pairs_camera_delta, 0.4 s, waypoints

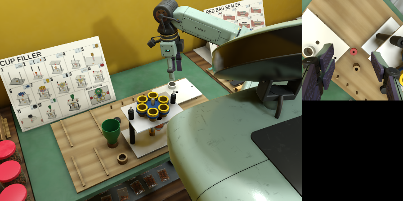R 89 -112 1060, 16 75 64, -30 65 -69, 58. Base. Camera 864, 2 -74 -67

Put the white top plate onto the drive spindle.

position x=+6 y=-9 z=+102 rotation rx=+2.2 ry=+15.1 rz=+21.2 | base forward=+0 left=+0 turn_left=+0.0
